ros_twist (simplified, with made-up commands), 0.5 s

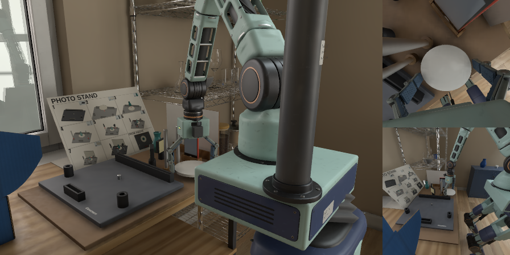R 397 -170 775, 1 0 -100, -47 -88 -1, 138. Base. Camera -255 569 1189, 64 -72 -26, -75 -66 -1

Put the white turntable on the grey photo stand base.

twist: {linear: {x: 0.000, y: 0.000, z: -0.002}, angular: {x: 0.00, y: 0.00, z: 0.00}}
gripper: {position: 0.123}
cmd_vel: {linear: {x: 0.000, y: 0.000}, angular: {z: 0.000}}
